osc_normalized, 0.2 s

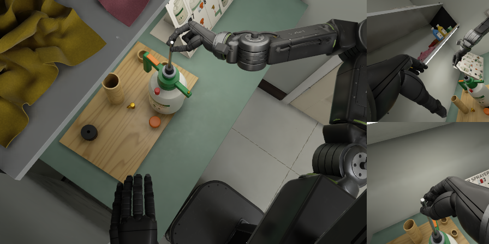R 554 -221 382, 52 65 -56, 80 -59 6, 3, tips 12 32 104, 19 47 105, 5 47 105, -9 36 47, -18 35 43. L 360 121 537, 37 -44 -82, -53 63 -57, 81, tips 13 10 103, 18 -89 104, 3 -90 105, -11 -90 102, -24 -88 86. Base. Camera 347 113 1039, 10 -28 -96, -80 -60 9

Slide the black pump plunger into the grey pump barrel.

[0.001, -0.003, -0.099, 0.000, 0.000, 0.000, 1.00, 0.000, 0.000, 0.000, 0.000, 0.000, 0.000, 0.000, 0.000, 0.000, 0.000, 0.000, 0.000, 0.000, 0.000, 0.000, 0.000, 0.000, 0.000, 0.000, 0.000, 0.000, -1.00, 0.000, 0.000, 0.000, 0.000, 0.000, 0.000, 0.000, 0.000, 0.000, 0.000, 0.000, 0.000, 0.000, 0.000, 0.000, 0.000, 0.000, 0.000]
